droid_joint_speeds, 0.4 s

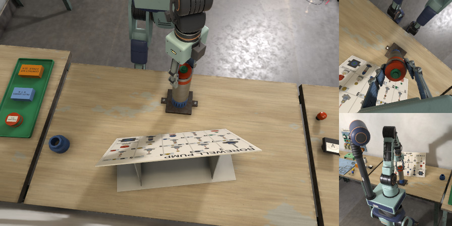R joints -1 17 15 122 -7 42 150, 409 101 196, 0 -1 -100, -79 62 0, 61. Torso joints 367. Base. Camera 799 93 784, -40 -3 -92, -10 99 1

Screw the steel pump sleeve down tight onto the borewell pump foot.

[0.00, 0.00, 0.00, 0.00, 0.00, 0.00, 0.00, 0.48, 0.000, 0.000, 0.000, 0.000]
